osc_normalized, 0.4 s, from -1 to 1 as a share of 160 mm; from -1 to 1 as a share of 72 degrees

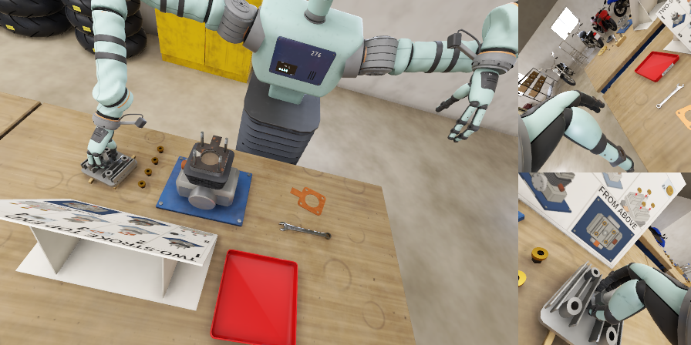R 491 -496 43, 0 0 -100, 95 -30 0, 21, tips 13 21 105, 21 54 105, 6 56 105. L 391 328 397, 0 0 -100, -100 0 0, 81, tips 13 10 103, 18 -89 104, 3 -90 105. Base. Camera 868 -106 665, -60 8 -79, -14 97 20

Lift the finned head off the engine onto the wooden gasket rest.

[0.000, 0.000, -0.030, 0.000, 0.000, 0.000, 0.83, -0.010, -0.080, 0.037, 0.009, 0.036, 0.014, -0.002, 0.042, 0.018, -0.002, 0.004, 0.000, 0.000, 0.000, 0.000, -1.00, 0.000, 0.000, 0.000, 0.000, 0.000, 0.000, 0.000, 0.000, 0.000, 0.000, 0.000, 0.000]
